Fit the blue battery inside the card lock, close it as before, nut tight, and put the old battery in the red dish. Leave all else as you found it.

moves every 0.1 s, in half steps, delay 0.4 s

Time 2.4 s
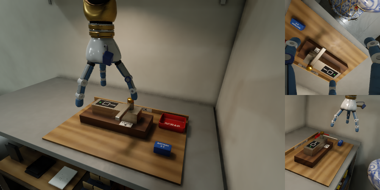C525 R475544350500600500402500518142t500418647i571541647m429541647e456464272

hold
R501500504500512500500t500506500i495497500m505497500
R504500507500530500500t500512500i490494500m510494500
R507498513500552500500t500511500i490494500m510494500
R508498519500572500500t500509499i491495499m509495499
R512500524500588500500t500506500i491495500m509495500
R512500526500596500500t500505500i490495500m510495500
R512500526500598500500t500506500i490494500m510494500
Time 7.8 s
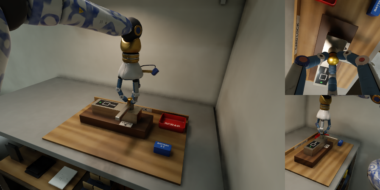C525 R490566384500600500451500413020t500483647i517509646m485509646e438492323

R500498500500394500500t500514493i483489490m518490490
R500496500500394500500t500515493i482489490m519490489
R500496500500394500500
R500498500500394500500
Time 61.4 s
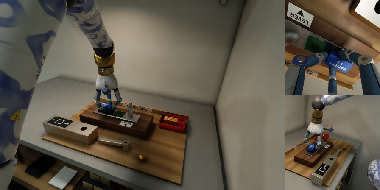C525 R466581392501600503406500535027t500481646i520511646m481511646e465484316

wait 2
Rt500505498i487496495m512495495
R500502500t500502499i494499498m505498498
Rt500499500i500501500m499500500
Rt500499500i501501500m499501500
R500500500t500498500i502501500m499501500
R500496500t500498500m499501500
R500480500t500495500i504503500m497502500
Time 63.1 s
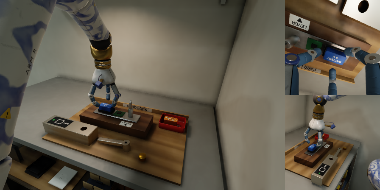C525 R460572388501600503420499560074t500455646i539523646m461523646e461479311

R445518465498578502500i509505500m491505500
R445522465498576502500t500495500
R447526467498572502500
R459528474498558502500
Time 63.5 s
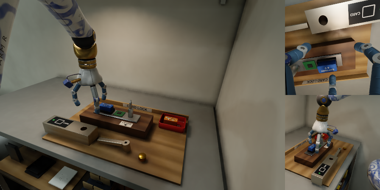C525 R448573381501600502462499592116t500435647i557533647m443533647e453476306

R471528482498542502500
R483526489498524500500
R490520494500512500500
R498512498
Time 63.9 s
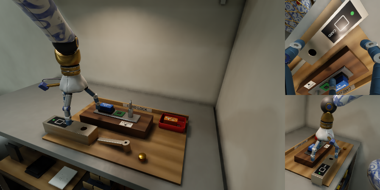C525 R436579373500600501521499598130t500427647i563537647m437537647e447475304

hold
hold
R500498500
R500502500t500504500i498499500m502499500
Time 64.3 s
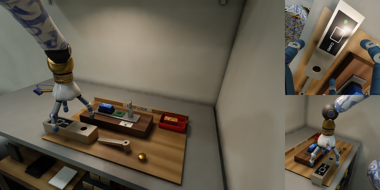C525 R433583372500600500533500594130t500427647i563537647m437537647e445475305

R500520498498500500500t500509500i493496500m507496500
R500536498t500512500i490494500m510494500
R500536500i490494500m510494500
R500526500t500506500i490494500m510494500
R500512500t500504500i490494500m510494500
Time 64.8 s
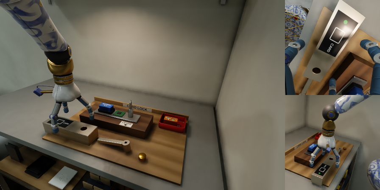C525 R433585371500600500533500594123t500431647i561535647m439535647e445476306

Rt500505500i490494500m510494500
Rt500506500i490494500m510494500
R500500500t500508500i490494500m510494500
Rt500508500i496498500m504498500
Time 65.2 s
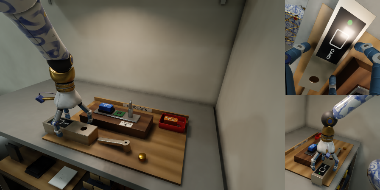C525 R433591371500600499533501594100t500441647i549529647m451529647e445478309

Rt500508500i496498500m504497500
Rt500501500
Rt500506499i491494498m510494498
Rt500511499i485490496m516490496
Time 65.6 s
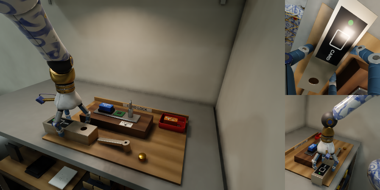C525 R433591371499600500533501594076t500449647i537521647m463522647e445478309

Rt500514498i485490495m515490495
Rt500519497i487489496m512489496
Ri493489497m507489497
Rt500517497i495488498m505488498
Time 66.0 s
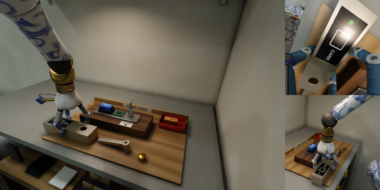C525 R433591371499600500533501594069t500450647i533520646m467521646e445478309

Ri496487498m504488498
R500496500i497487498m503487498
R500482500
R504462501i498487497m502487497
R516436507
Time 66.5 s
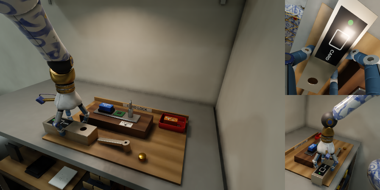C525 R433591371499600499533501594060t500451647i526519645m474519645e445478309

R532414515
R555404526i499487498m501487498
R574404537
R586412544500498498500
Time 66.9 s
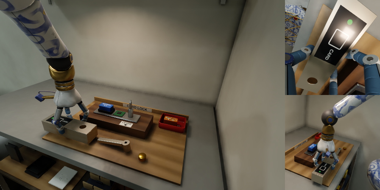C525 R434585372499600500533501594060t500449646i526518645m474518645e446476305

R591422547
R597436550
R599452549500500500500
R584482543
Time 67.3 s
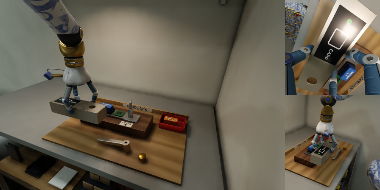C525 R447565379499600500533500595060t500449646i526517645m474517645e451474303

R562508531500500500500
R535522517
R514522507
R502514502
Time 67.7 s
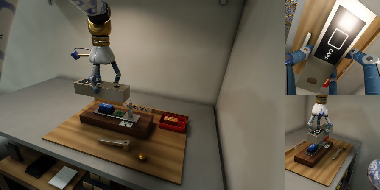C525 R468552389499600499532501595060t500449646i526517645m474517645e458479311

hold
Ri499488498m500488498
hold
R500500500
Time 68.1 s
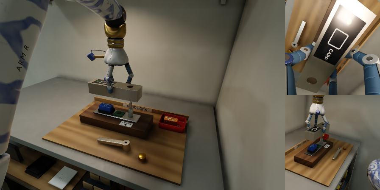C525 R475557393499600499532501595060t500449646i526517645m474517645e460482314

R500518500502500500500
R500540502
R500556502
R500562500
R500560498
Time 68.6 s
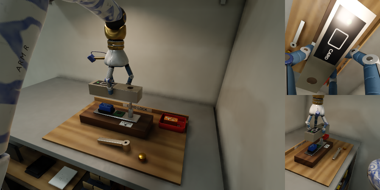C525 R475558393500600500532500595060t500449646i526517645m474517645e460482314

R500552498
R500540500
R500528500
R500518500
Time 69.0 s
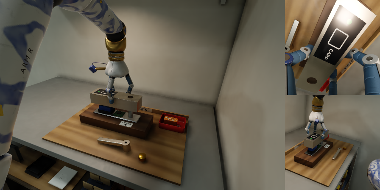C525 R475572393500600500532500595060t500449646i526517645m474517645e461484317

R500512500
R500506500
hold
hold
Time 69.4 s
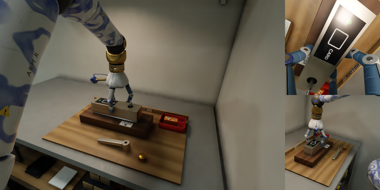C525 R475579393500600500532500595060t500449646i526517645m474517645e461486319

R500500500t500510499i499496499m501496499
R500502500t500501500i499500500m501500500
Rt500499500i501500500m499500500
Rt500498500i502500500m498500500
R500498498t500498500i503500500m497500500
R500494498t500498500i504501500m497501500
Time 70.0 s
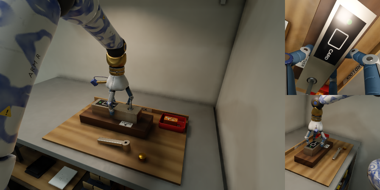C525 R475581393500600500532500595063t500447646i526518645m474518645e461486319

R500478498t500493500i514506500m486506500
R500458498t500489500i525512500m475512500
R503434493500502500500t500493500i519509500m481509500
R506418482500506498500t500499500i509505500m491504500
R514424454499516496500t500503500
R520444428496526493500t500504501i500500501
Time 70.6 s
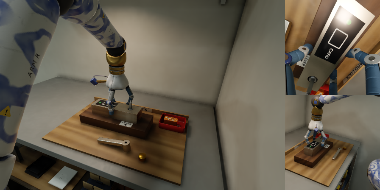C525 R475576393500600500532500595088t500439646i540524646m460524646e461485318

R526474408496534491500t500504500
R530502399497538488500t500504500
R530526397497538488500
R527546404497536488500
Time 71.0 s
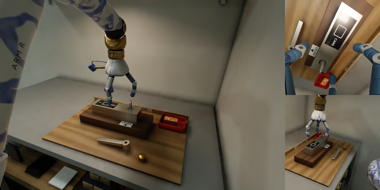C525 R477562386502600500540499592102t500438646i549529646m451529646e459476307

R526564414498530490500
R522574427498526492500
R514570454499518494500
R505562478
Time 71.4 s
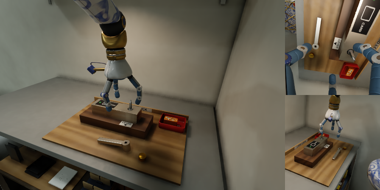C525 R484564364510599498564496577099t500442647i550529647m451528646e457469292

R503544493500502498500
R502526498
R500512500
hold
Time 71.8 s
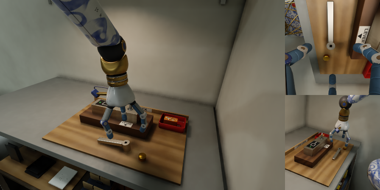C525 R488579351514599495575493566099t500443647i549529647m451528646e457469293

hold
hold
R498522500t500504500i496497500m506497501
R498542500498498502500t500510500i491494500m510494501
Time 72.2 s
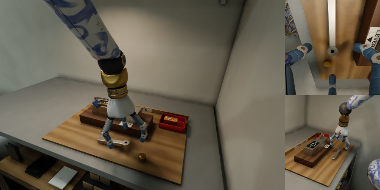C525 R488584350515599495576492565099t500443647i549529647m451528646e457470295

R498540502t500510500i490494500m511494500
R500528500t500508500i490494500m510494500
R500514498t500508500i490494500m510494500
R500504500t500511500i489494500m510494500
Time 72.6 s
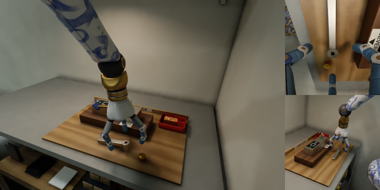C525 R488590350514599494575493566084t500450647i544525647m457525647e458472298

Rt500512500i489494500m511494500
Rt500512500i489494500m511494500
Rt500512500i489494500m511494500
Rt500512500i489493500m511493500
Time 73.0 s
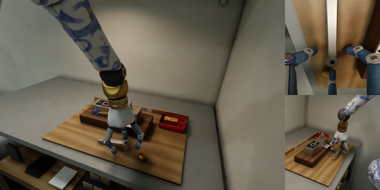C525 R488593350514599494575493566062t500459647i533519647m468519647e458473301

Rt500512500i489493500m510494500
Rt500511500i494497500m505497500
Rt500501500i497499499m503499499
Rt500508495i486492492m514492492
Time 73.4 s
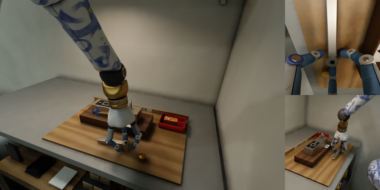C525 R488593350514599494575493566031t500475647i520512647m481511647e458473301

Rt500517490i476486484m524485484
Rt500523487i470483478m530482478
Rm529483479
Ri471484480
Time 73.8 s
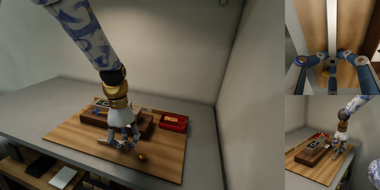C525 R488593350514599494575493566023t500480647i517509647m484509647e458473301

hold
hold
R500484502500496500500
R501468506498492502500
R502454518497476505500
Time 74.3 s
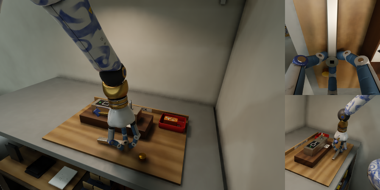C525 R488593350514599494575493566020t500481646i515509646m485509647e458473301

R501442533497458507500
R502434543496442509500
R503430549494432510500
R504432554496428509500
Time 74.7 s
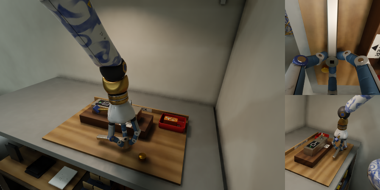C525 R488587352513599494569495572020t500481646i515509646m485509647e459471298

R504434554498426511500
R502438555498424511500
R503442557498422509500
R503448559500422508500
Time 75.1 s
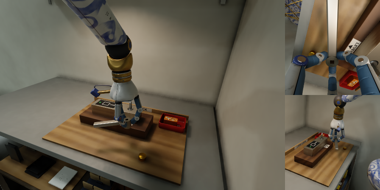C525 R488572363508600496526501596020t500481646i515509646m485509647e461471297

R504458554502424510500
R504480546504434507500
R502500536503450505500
R501514520503470503500
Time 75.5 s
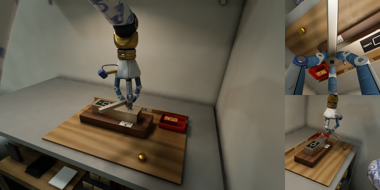C525 R489558377502600499461502592020t500481646i515509646m485509647e466474301

R500520508502486502500
R500512502500496500500
R500504500
hold
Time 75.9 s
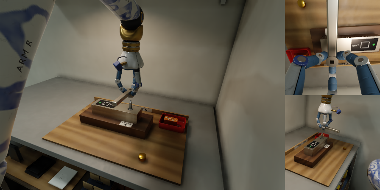C525 R489558384498600500434498575020t500481646i515509646m485509647e470478307

hold
hold
R500502500
R498504498498500498500
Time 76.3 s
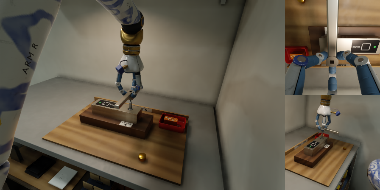C525 R489560384498600500433498574020t500481646i515509646m485509647e470478307

R498506498
R500508500
R500510500
R500510500
R500508498
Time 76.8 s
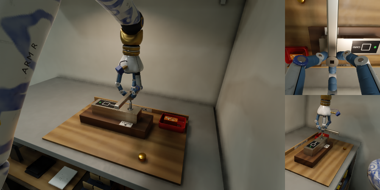C525 R489560384498600500433499574020t500481646i515509646m485509647e470478308

R500508498
R500510500
R500510500
R500510500
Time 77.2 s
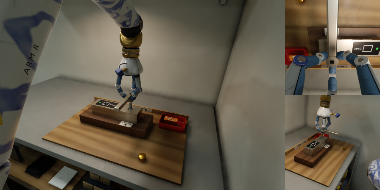C525 R489563384499600499433499574020t500481646i515509646m485509647e470479308

R500498500
R500498500
hold
hold
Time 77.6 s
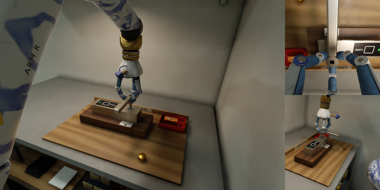C525 R489564384499600500433499574020t500481646i515509646m485509646e470479308

hold
hold
hold
R500500500498500502500
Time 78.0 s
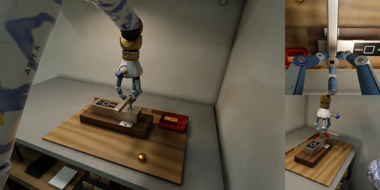C525 R489564384499600500433499574020t500481646i515509646m485509646e470479308

R500502502
R498502500
hold
R500502498
hold
R502502498
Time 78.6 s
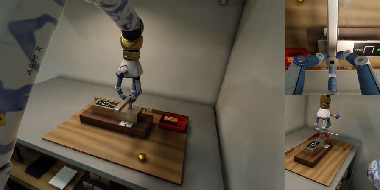C525 R489564384498600499433499574020t500481646i515509646m485509646e470479309

hold
R502502500
hold
R498504502
R497504503
R496504499
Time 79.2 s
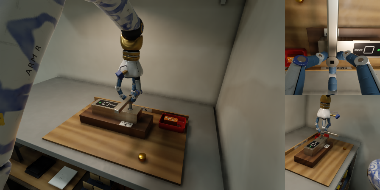C525 R489564384498600499433499574020t500481646i515509646m485509646e470479309

R497504497
R499504496
R501504496
R503504497
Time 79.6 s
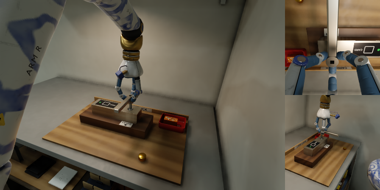C525 R489564384498600499433499574020t500481646i515509646m485509646e470479309

R504504499
R502504502
hold
R500504500
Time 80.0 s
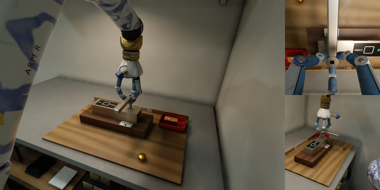C525 R489564384498600499433499574020t500481646i515509646m485509646e470479308

R500506500
R500510500
R500516498
R500500500
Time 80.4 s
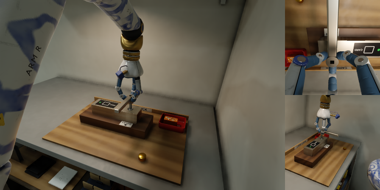C525 R489564384498600499433499574020t500481646i515509646m485509646e470479309

hold
hold
hold
hold
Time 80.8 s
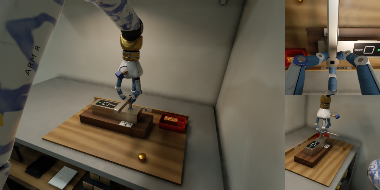C525 R489564384498600499433499574020t500481646i515509646m485509646e470479309

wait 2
R500502500
R500504498
hold
R500504500
hold
R500502498
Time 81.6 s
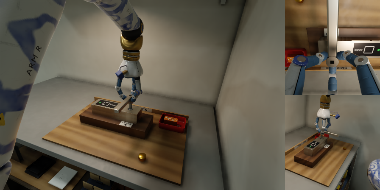C525 R489564384498600499433499574020t500481646i515509646m485509646e470479309

hold
hold
R498498500
R500500502
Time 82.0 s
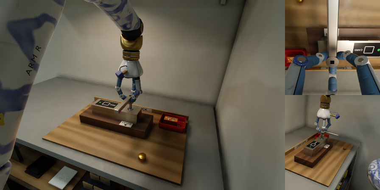C525 R489564384498600499433499574020t500481646i515509646m485509646e470479309

R500500500
R502498498
hold
R502502500
R502504500
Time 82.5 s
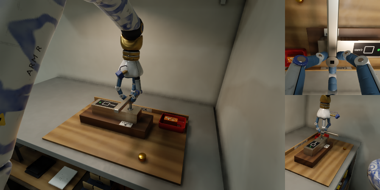C525 R489564384498600499433499574020t500481646i515509646m485509646e470479309

R502506500
hold
hold
R500504498
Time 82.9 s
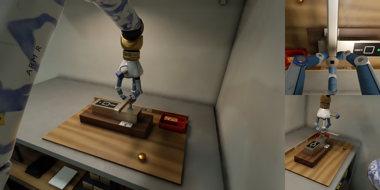C525 R489564384498600499433499574020t500481646i515509646m485509646e470479309

R502502498
R502502498
R497500497
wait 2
R495496497
R498498498
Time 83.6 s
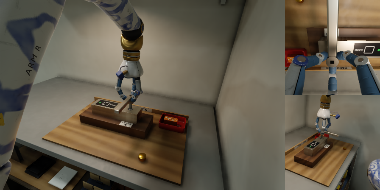C525 R489564384498600499433499574020t500481646i515509646m485509646e470479308

R498502500
R498506500
R498506498
R500508498
R498506500
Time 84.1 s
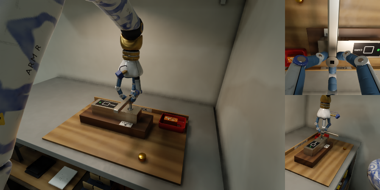C525 R489564384498600499433499574020t500481646i515509646m485509646e470479308

R496504501
R494504501
R496502501
R498500502
hold
R497504503
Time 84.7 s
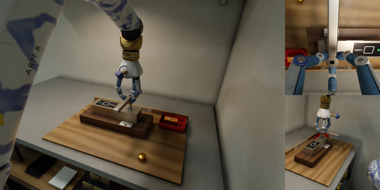C525 R489564384498600499433499574020t500481646i515509646m484508646e470479309

R498504500
R498506500
hold
R498506502
R501504504
